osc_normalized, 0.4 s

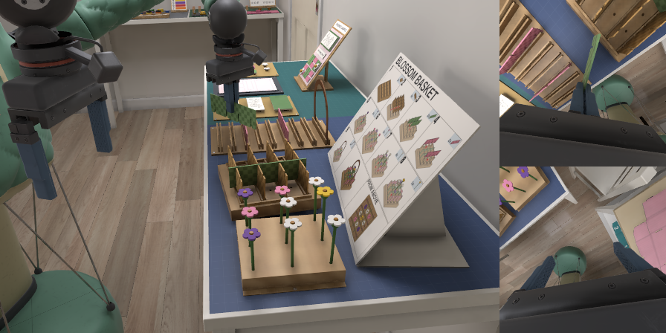R 645 -362 266, 0 0 -100, 0 -100 0, 110. L 674 183 139, 0 1 -100, -54 -84 0, 2. Camera 985 -756 516, -24 84 -48, 96 26 -3

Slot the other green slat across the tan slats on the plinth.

[0.001, -0.003, -0.001, 0.000, 0.000, 0.000, -1.00, 0.186, -0.214, 0.078, -0.001, 0.003, 0.445, 1.00]
